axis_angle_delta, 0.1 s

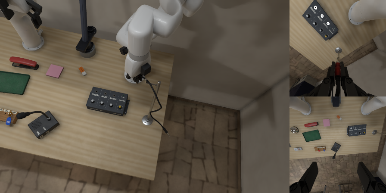R 320 16 560, 0 0 -100, 0 100 0, 89. L 254 391 317, 4 5 -100, -84 55 -1, 11. Camera 706 487 1078, -44 -5 -90, -29 95 9

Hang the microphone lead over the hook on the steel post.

left position: -0.1 -0.2 -4.8; rotation: 0.05 -0.19 0.98 2.6; gripper: 0.0
